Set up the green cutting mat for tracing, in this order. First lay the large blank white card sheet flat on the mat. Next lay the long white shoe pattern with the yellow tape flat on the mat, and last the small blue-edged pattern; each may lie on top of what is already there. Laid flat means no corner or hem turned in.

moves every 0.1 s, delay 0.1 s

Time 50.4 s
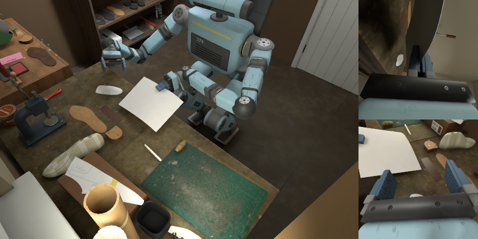C549 R412700511532523408412470462094e425758622 L468716489418515445487401492002e569695438

L500500499
L504498492
L509495483
L516491472500499500500e534491488
L521490463e543487488
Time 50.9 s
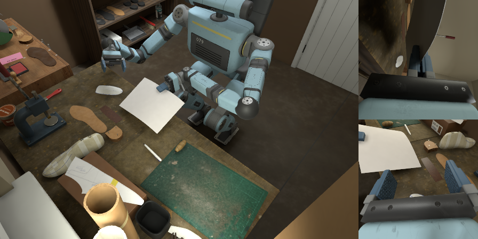C549 R412700511532523408412470462094e425758622 L470715486418515445487401492002e573694436

L523490457500499500500
L524491455
L525493454500499500500e555492493
L526496454e553493498
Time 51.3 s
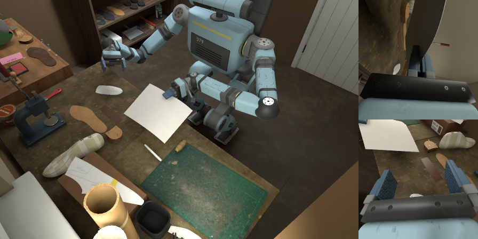C549 R412700511532523408412470462094e425758622 L480710468419516444487401491002e595690431

L526499454500499500500e553497500
L526501453501499499500e550497504
L525501453e546498506
L525501454500499500500e545500507
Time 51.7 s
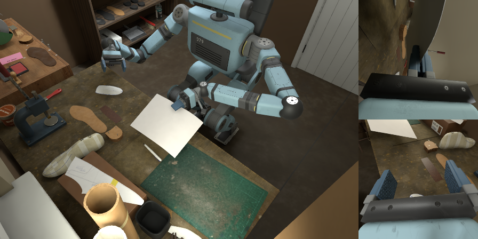C549 R412700511532523408412470462094e425758622 L491710447419517443486401490002e618687431

L526501454500498500500e542499508
L526501454
L526501454500499499500
L525502454
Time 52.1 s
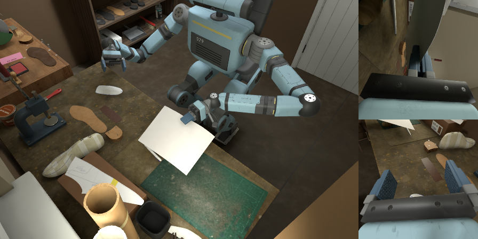C549 R412700511532523408412470462094e425757623 L502710427421517442486402490002e636687435

L525501454501499499500
L526500454
L526500454500499500500
Re499500500 L526501454500499500500e517496508
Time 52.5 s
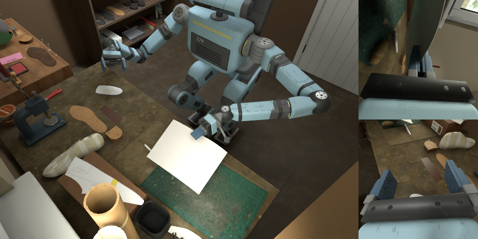C549 R412700511532523408412470462094e425757623 L514711406421519441485402488002e649687440

L525502454501499499500
L525505456501498498500
L525517461504498495500
L523529469507499492500
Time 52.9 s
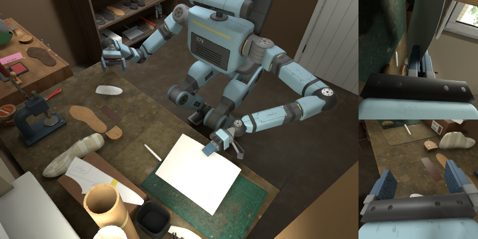C549 R412700511532523408412470462094e425757623 L525712386423521440483402487002e655686443

L516535483508500490500
L509536495508500489500
L505530501507500491500
L504522502505500493531e492490497
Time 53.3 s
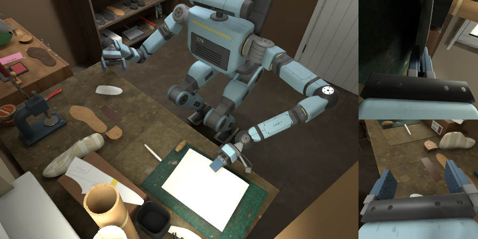C549 R412700511532523408412470462094e425757623 L532726378427538443470408476002e654683442

L502512502
hold
hold
L500500500501500499500
